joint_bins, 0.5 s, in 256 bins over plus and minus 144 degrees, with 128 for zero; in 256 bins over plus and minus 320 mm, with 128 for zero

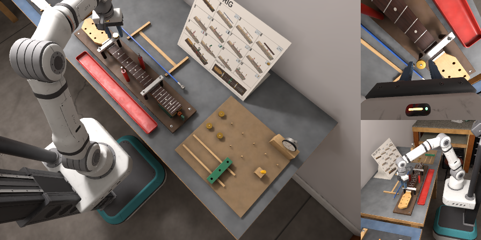R joints -36 22 91 0 67 166, 494 322 91, 0 0 -100, -77 63 0, 40. Torso joints 355. Camera 251 -363 891, 20 23 -95, 72 -70 -2

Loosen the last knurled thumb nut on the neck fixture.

128 128 128 128 128 128 0 128
